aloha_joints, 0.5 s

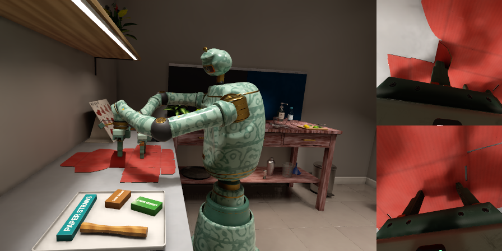R joints 103 19 -109 95 116 -85 100, 485 -59 15, 0 0 -100, -1 -100 0, 80. L joints 82 14 -66 72 113 -134 100, 577 101 64, 1 9 -100, -1 -100 -9, 0. Torso joints 271. Base. Camera 383 1104 384, -12 -98 -17, -99 11 5
[1.430, 0.245, -1.156, 1.265, 1.966, -2.330, 1.748, 0.00, 1.792, 0.328, -1.903, 1.651, 2.017, -1.484, 1.752, 0.73, 0.271, 0.000, 0.000, 0.000]

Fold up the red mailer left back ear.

[1.359, 0.179, -1.151, 1.188, 1.816, -2.231, 1.662, 0.00, 1.774, 0.327, -1.906, 1.640, 2.001, -1.472, 1.740, 0.73, 0.271, 0.000, 0.000, 0.000]
